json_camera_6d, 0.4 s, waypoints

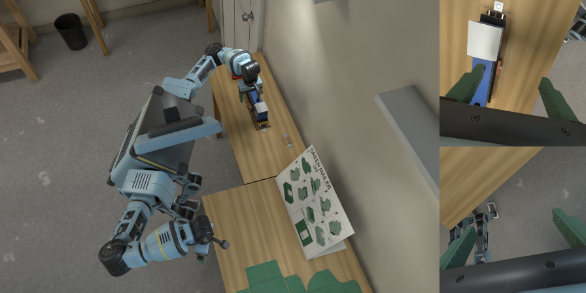R -52 383 1378, 4 51 86, -20 85 -50, 110. L 154 -250 1829, 5 51 86, -96 26 -10, 80. Base. Camera 1645, -4 -51 -86
{"right": {"position": [-0.052, 0.383, 1.378], "rotation": [0.979, 0.148, -0.138, -0.197, 0.845, -0.496], "gripper": 0.110}, "left": {"position": [0.154, -0.250, 1.829], "rotation": [0.273, 0.818, -0.507, -0.961, 0.260, -0.099], "gripper": 0.080}, "base": [0.000, 0.000, 0.000]}

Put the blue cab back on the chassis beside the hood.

{"done": true}
